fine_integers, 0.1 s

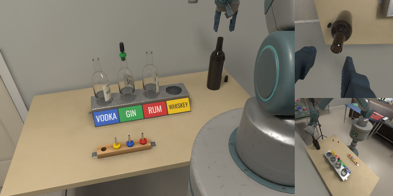R 738 -227 327, 35 -12 -93, 37 93 2, 50. Base. Camera -203 285 717, 79 -14 -60, -21 -98 -5
73768,-22746,32691,5198,27125,-710,4987,0,0,0

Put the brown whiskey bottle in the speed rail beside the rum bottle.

74036,-23007,31261,5261,27117,-715,4987,10,-7,0
